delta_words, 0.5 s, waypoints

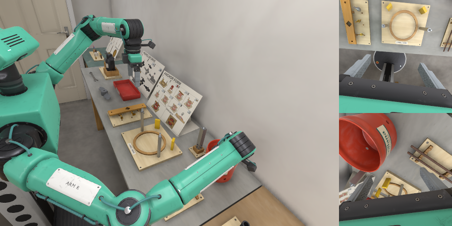R 231 575 482, -12 90 42, -36 36 -86, 110. L -135 353 750, 0 100 0, 41 0 -91, 110. Base. Camera 768, 5 58 81, 100 -8 0

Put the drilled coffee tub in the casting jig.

R right 35 up 19 away 32 tipnear 19 cw 9 tipright 2 L near 1 tipaway 0 B500500500
